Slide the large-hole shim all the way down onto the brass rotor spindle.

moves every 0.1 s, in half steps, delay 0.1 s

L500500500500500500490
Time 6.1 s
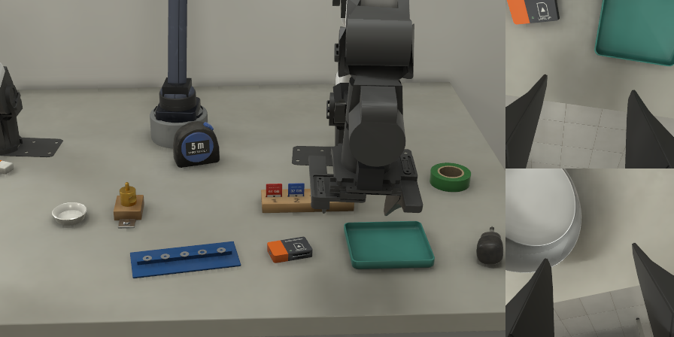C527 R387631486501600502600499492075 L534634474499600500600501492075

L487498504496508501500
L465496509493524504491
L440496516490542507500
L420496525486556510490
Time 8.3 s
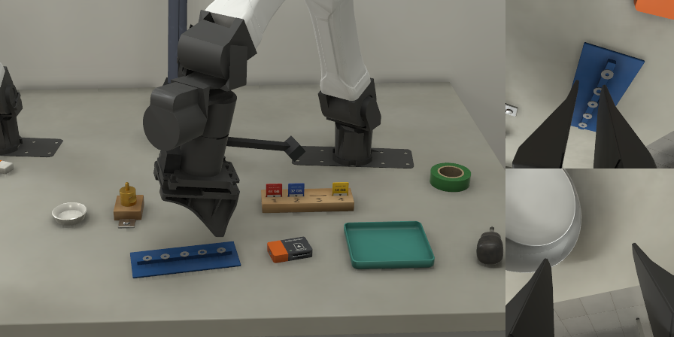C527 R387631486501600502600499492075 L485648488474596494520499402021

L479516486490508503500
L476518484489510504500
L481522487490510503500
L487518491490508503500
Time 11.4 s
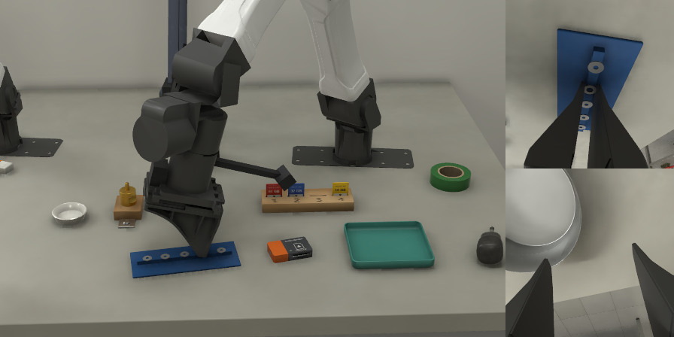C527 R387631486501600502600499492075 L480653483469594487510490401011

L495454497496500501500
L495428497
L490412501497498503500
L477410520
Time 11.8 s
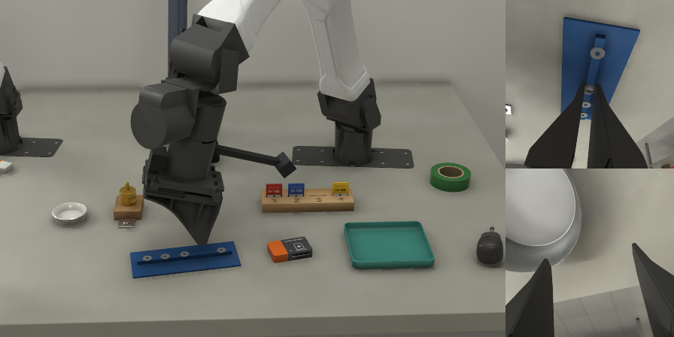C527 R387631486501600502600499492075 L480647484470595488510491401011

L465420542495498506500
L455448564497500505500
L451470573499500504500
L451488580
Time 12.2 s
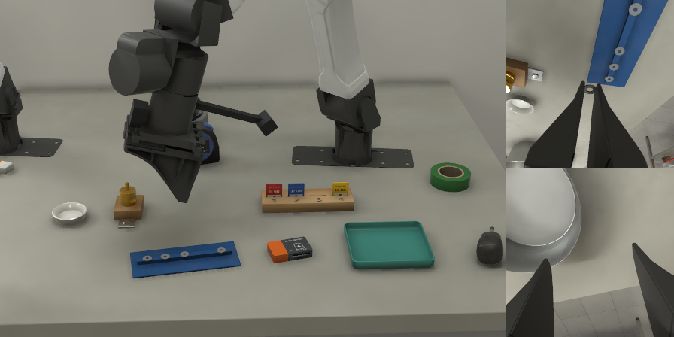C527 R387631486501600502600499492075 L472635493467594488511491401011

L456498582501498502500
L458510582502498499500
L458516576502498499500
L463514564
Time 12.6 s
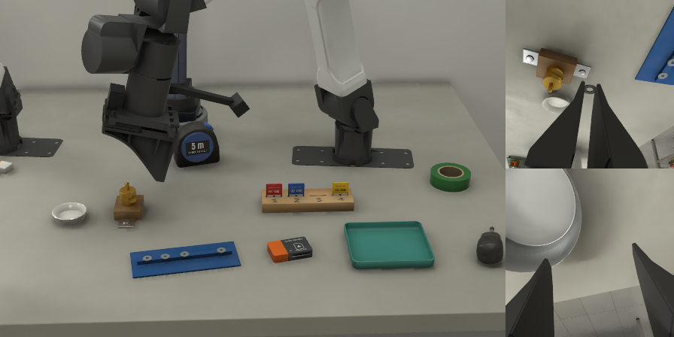C527 R387631486501600502600499492075 L462636509467594490511493401011

L470512551500500500500
L479512534
L487514521
hold
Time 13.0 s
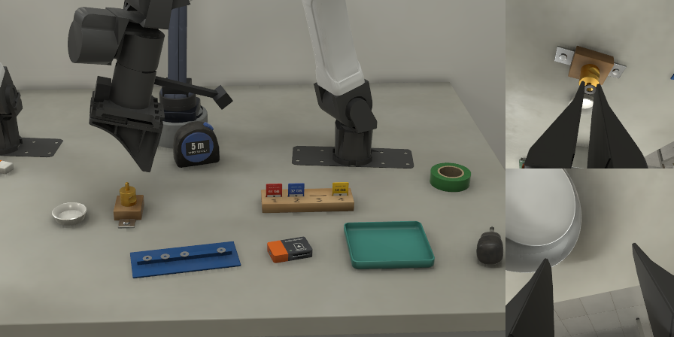C527 R387631486501600502600499492075 L456637518466594491511494401011

hold
hold
L493506496499486502500
L483502493499474504500
L479502494502466506500
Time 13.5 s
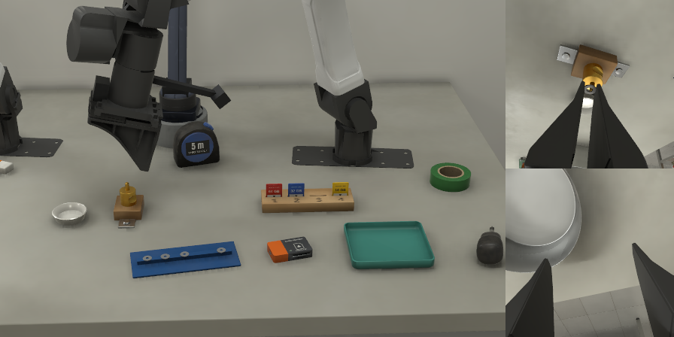C527 R387631486501600502600499492075 L455637518465593490514494401011

L477502492502462506500
L470498490500462506500
L465498488500462506500
L467502487500462506500
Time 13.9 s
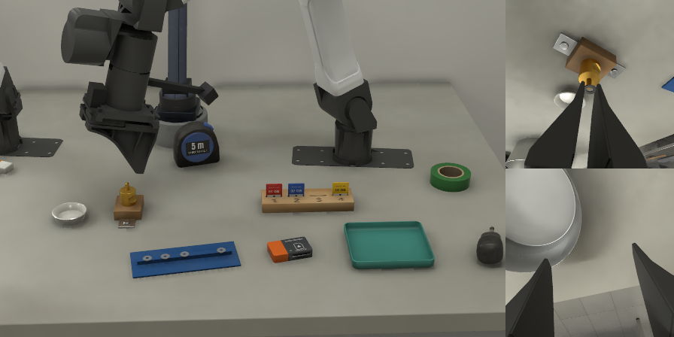C527 R387631486501600502600499492075 L453638518467593484537497407011

L473506487500462506500
L478506490500462506500
L483506493500462506500
L491512497501470504500
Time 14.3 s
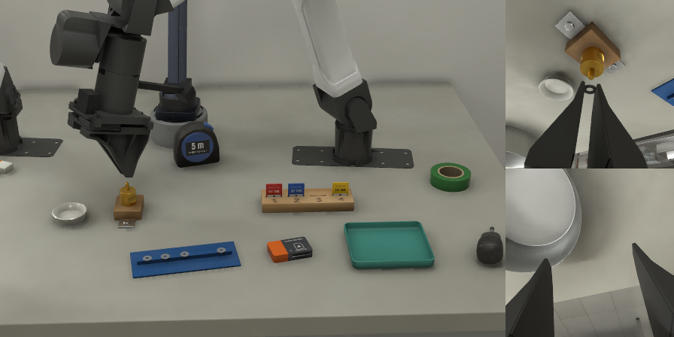C527 R387631486501600502600499492075 L450639516469592477560500420011

L496516499500478500500
L500516500499488498500
hold
hold
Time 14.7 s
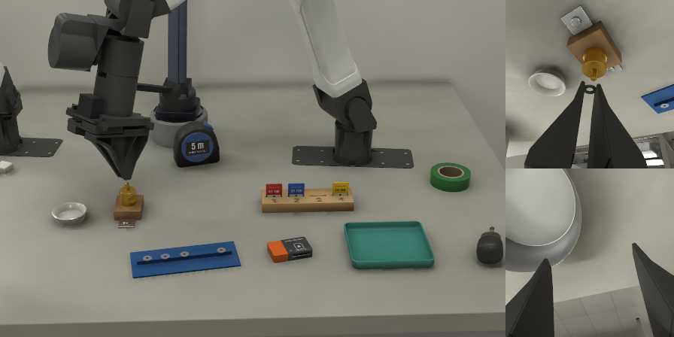C527 R387631486501600502600499492075 L449639516472592473572502430011

L502516499499510496500
L504518501500520492500
L504520505501518491500
L502520506
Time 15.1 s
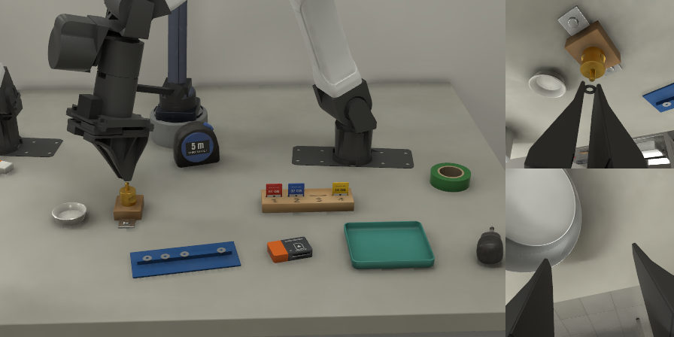C527 R387631486501600502600499492075 L449640516472592474568500426011

hold
hold
L501512504
L501516504503502495500
L501520504
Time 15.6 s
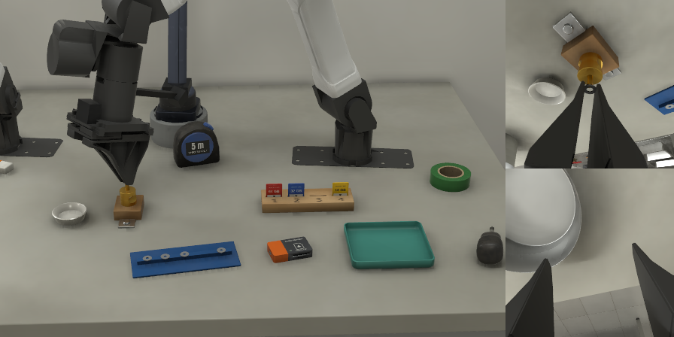C527 R387631486501600502600499492075 L450641516473593475566499425011

L503518503503500495500
hold
hold
L502516501
L502518501501502498500
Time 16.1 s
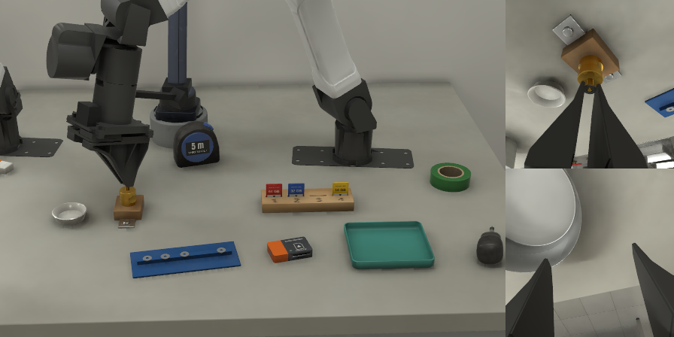C527 R387631486501600502600499492075 L450642516474593475566499425011

L501520504
L501524504
L502520501
L503518503
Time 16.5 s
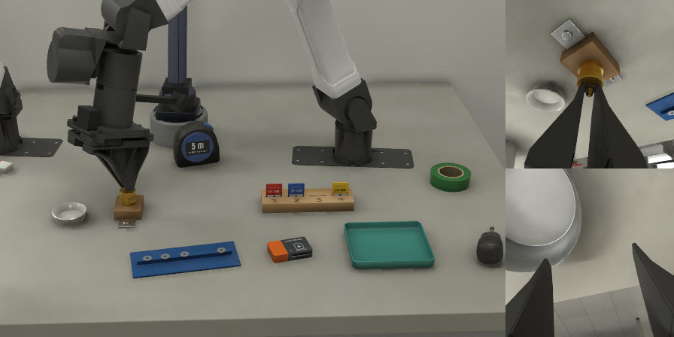C527 R387631486501600502600499492075 L450644516473593476565499424011

hold
hold
L503518503501500498510
L503518503501500498506
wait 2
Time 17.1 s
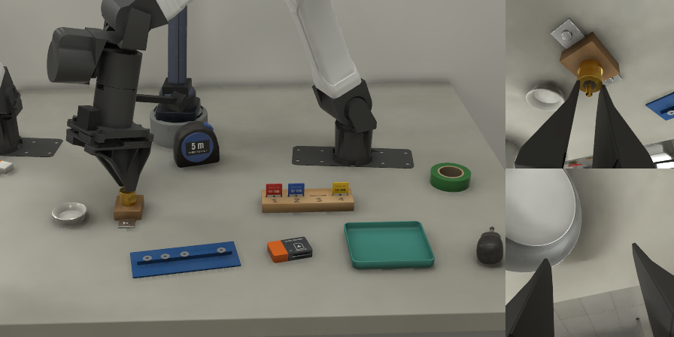C527 R387631486501600502600499492075 L450644516473593475565499424017

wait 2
L499492502500500500500
L498466501499500502511
L498444501
L491428499497500505513
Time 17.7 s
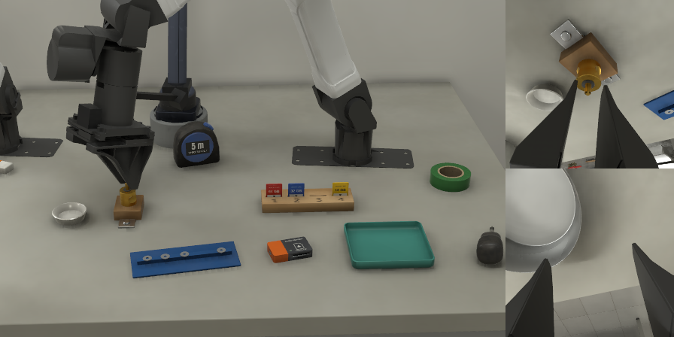C527 R387631486501600502600499492075 L450642516475594476565498424028

L489434499499500504500
L492448500499500502509
L496466501
L496478501
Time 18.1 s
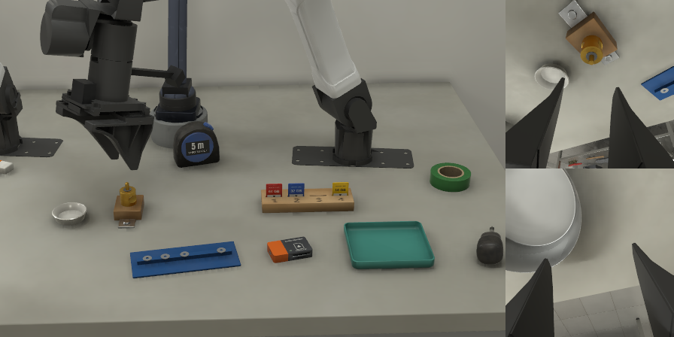C527 R387631486501600502600499492075 L449633516475594476565498424045

L499486502500500500500
hold
hold
hold
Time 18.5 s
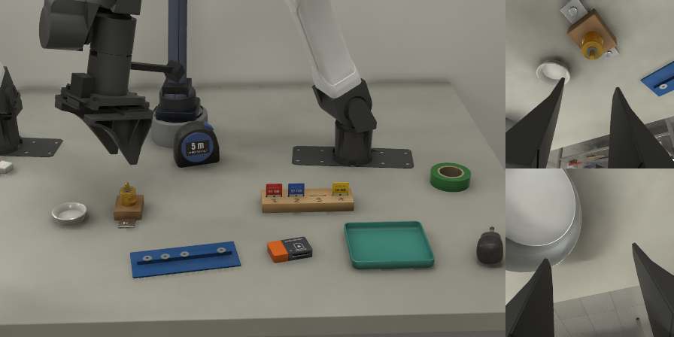C527 R387631486501600502600499492075 L449632516475594476565498424045

hold
hold
hold
hold
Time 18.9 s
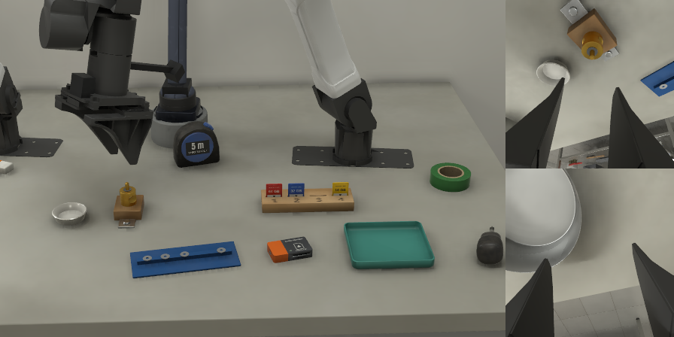C527 R387631486501600502600499492075 L449632516475594476565498424045

hold
hold
hold
hold
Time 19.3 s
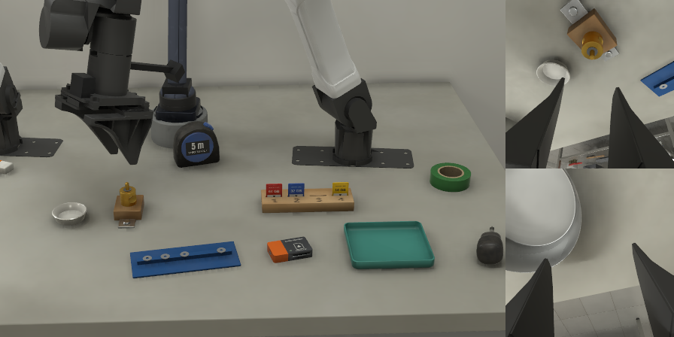C527 R387631486501600502600499492075 L449632516475594476565498424045

done
